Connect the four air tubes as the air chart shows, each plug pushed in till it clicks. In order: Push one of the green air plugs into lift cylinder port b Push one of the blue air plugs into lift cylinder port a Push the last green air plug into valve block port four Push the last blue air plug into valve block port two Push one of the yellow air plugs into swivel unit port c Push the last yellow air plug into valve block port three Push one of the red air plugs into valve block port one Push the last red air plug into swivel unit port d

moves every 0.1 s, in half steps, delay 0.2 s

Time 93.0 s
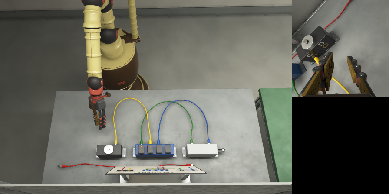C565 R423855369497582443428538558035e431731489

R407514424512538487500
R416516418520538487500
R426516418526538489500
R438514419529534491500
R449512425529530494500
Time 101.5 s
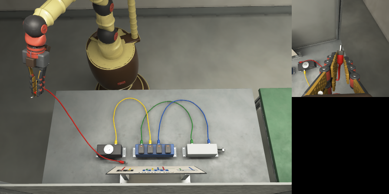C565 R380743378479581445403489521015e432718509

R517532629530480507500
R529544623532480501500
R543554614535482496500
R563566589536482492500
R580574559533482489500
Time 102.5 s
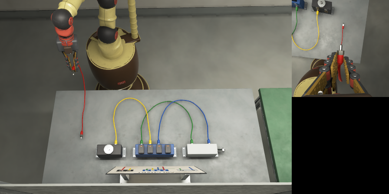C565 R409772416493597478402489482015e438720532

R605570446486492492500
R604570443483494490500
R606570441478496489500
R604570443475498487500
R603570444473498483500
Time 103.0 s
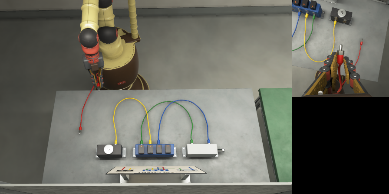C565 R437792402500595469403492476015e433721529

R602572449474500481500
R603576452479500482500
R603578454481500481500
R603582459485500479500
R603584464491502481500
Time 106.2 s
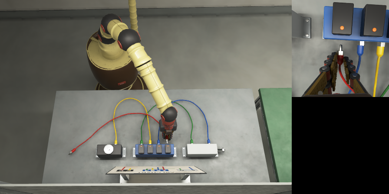C565 R526869356502599487400500491015e474755447

R497496490
R498498489
R498496489
R497494490
R497496490
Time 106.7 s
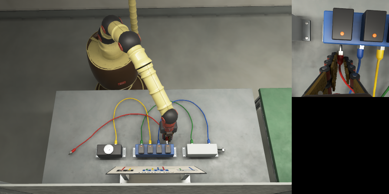C565 R526869353501599488400500491015e475757445

R496496489
R497496488
R498496486
R496496485
R496498485
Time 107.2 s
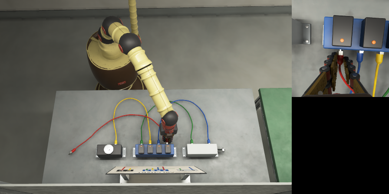C565 R526869351501599488400500491015e475759443

R496498482
R497498480
hold
R497498488496502499500
R498498493
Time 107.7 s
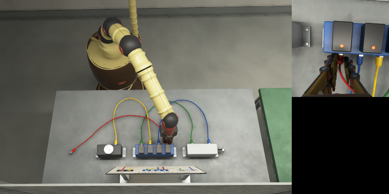C565 R526869350501599489400500491015e475760441

R497496498
R496496502
R495496506
R495496506
hold
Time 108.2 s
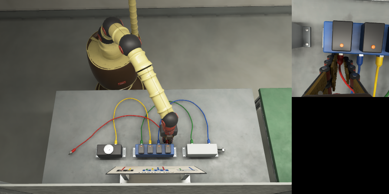C565 R526869350501599487400500492015e475759442

hold
R495496504500500500515
R496496499
hold
hold
hold
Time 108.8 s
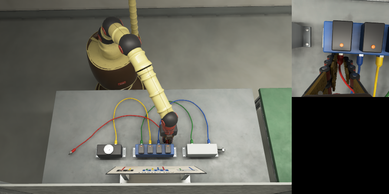C565 R526869350501599487400500491015e475759442

hold
hold
hold
hold
hold
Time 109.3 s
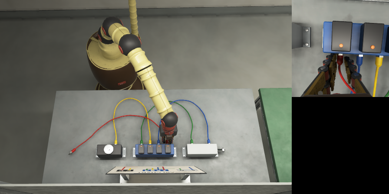C565 R526869349501599487400500491023e475759442

hold
hold
R491478508500500500506
R481458519
R459444532497502498500
R436444542492506494500
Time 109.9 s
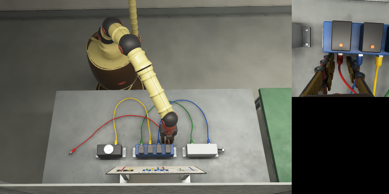C565 R525867350501599487400500492030e473756445

R417454545486510489500
R405466544480512487500
R396478543475514484500
R393484540471516481500
R388490537470518483500
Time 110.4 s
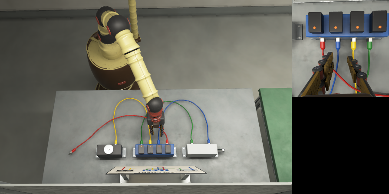C565 R508856360507597476400506498036e460741460

R385492534472518484500
R381494529477520488500
R378496524480522493500
R375498517488524496500
R373498513496524499500
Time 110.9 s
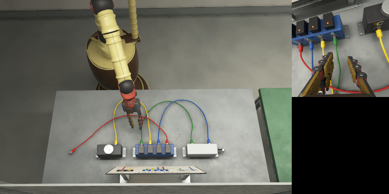C565 R475854369515584448404524512036e440731487

R369498505502526501500
R370502498503526502500
R371506487508526503500
R372508475510526503500
R376512463516526502500
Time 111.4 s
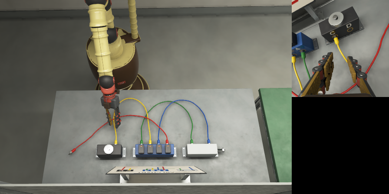C565 R445854371505582443408526530036e435730491

R380514454523526502500
R388518447530524503500
R395520440533524502500
R403524433533522502500
R407524427532520501500
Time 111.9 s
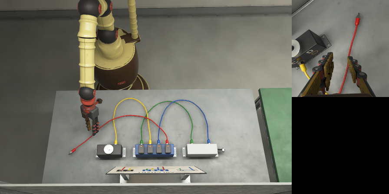C565 R410859360493592461418517555036e426736468

R421524429527516500500
R435520437523514499500
R454514454514510501500
R468508469506506502500
R486502485502504501500
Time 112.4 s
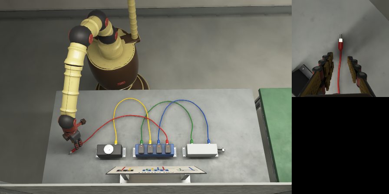C565 R391866343491599486427503569036e417749444

R496496495
R502496501499500502500
hold
R502498501499500502495
R500512500
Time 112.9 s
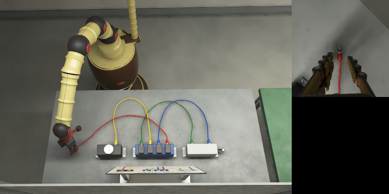C565 R386868338490599490430500571036e415754438

R502528501
R502534501500502500500
R502530501
R502520501
R502512504
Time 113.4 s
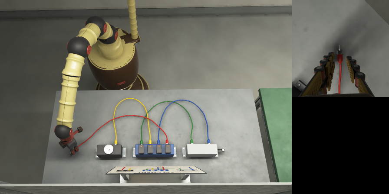C565 R386874338490599490430500572031e414757436

R502504504
hold
hold
R502496501500500500469
hold
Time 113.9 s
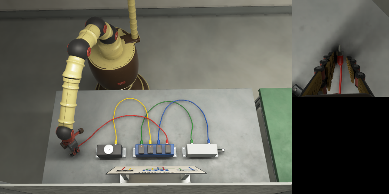C565 R386877338490599490430500572031e414758436

hold
R500496503
hold
hold
hold
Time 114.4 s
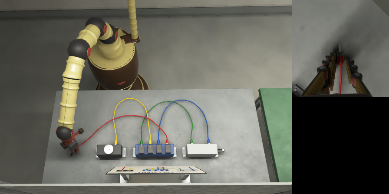C565 R386877338490599490430500572018e414758435

hold
hold
hold
hold
hold
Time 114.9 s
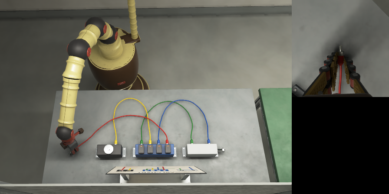C565 R386877338490599490430500572016e414758435

hold
hold
R503496502
R505496504
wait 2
R505476504500498500500
R511456508500494500500
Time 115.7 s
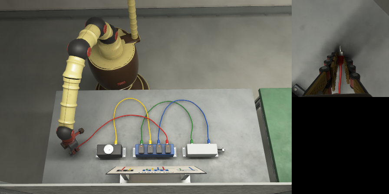C565 R387877338490599490430500572015e415758436

R533442517500484500500
R555444530501474498500
R573454539501464498500
R582468548504456498500
R585482550504452498500
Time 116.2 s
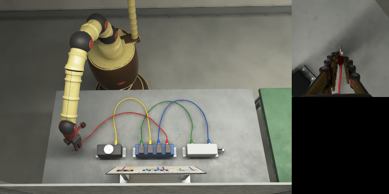C565 R395866342491599489421500561015e418751442

R585490550502452497500
R586496549501452498500
R587502547501454498500
R583510539501458498500
R575516526501464498500
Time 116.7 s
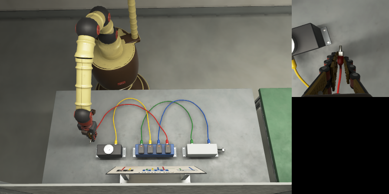C565 R420863356497599487402499518015e429741455

R558522506501474498500
R540520487500482497500
R520514480498490499500
R507506483
hold
